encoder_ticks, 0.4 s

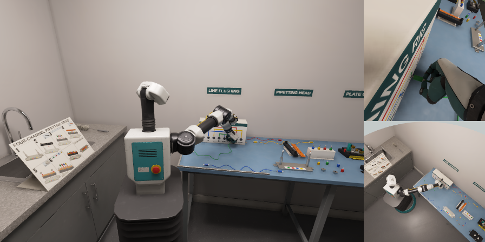R joints -58 133 50 -51 42 -82, 557 -610 40, 35 13 -93, -24 -94 -22, 0, tips 17 36 106, 19 53 108, 7 44 67, -10 42 60, -21 41 54. Torso joints 275. Base. Camera -821 -113 746, 94 -6 -34, -6 -100 0
1392,3566,2611,1473,2531,1112,0,17,36,106,19,53,108,7,44,67,-10,42,60,-21,41,54,275,0,0,2048

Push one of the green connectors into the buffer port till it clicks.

1437,3541,2699,1336,2423,1290,0,19,42,104,20,48,105,7,44,64,-10,43,57,-21,42,52,275,0,0,2048
